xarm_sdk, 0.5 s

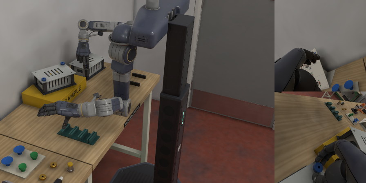R 486 -151 957, 0 0 -100, -44 90 0, 24, tips 15 27 124, 24 66 125, 6 67 125, -10 40 63, -22 39 58. L 262 519 1077, 61 21 -77, -72 -26 -64, 96, tips 15 12 123, 21 -106 124, 4 -106 125, -13 -107 122, -28 -104 102. Base. Camera -513 1530 2009, 31 -79 -54, -92 -39 4
right.set_servo_cartesian([486.0, -151.4, 956.7, 179.9, -0.3, -154.1])
right.set_gripper_position(213)
right.move_thumb(14.6, 27.5, 124.1)
right.move_index(23.9, 66.4, 125.2)
right.move_middle(6.4, 66.6, 125.1)
right.move_ring(-9.6, 40.3, 63.3)
right.move_little(-21.6, 39.2, 58.2)
left.set_servo_cartesian([262.4, 518.5, 1076.6, -140.1, -0.1, -70.4])
left.set_gripper_position(850)
left.move_thumb(15.0, 12.0, 123.1)
left.move_index(21.1, -105.6, 124.2)
left.move_middle(4.0, -106.2, 125.3)
left.move_ring(-12.6, -106.9, 121.5)
left.move_little(-28.1, -104.4, 102.2)
base.move(0.0, 0.0, 0.0)

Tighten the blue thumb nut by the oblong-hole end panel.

right.set_servo_cartesian([484.0, -152.3, 955.8, 180.4, 0.2, -192.4])
right.set_gripper_position(33)
right.move_thumb(16.2, 40.8, 121.2)
right.move_index(23.3, 60.6, 124.3)
right.move_middle(6.4, 59.8, 123.5)
right.move_ring(-9.9, 41.2, 61.9)
right.move_little(-21.1, 40.1, 56.2)
left.set_servo_cartesian([261.6, 518.4, 1076.8, -140.0, -0.1, -70.4])
base.move(-0.1, 0.0, 0.0)
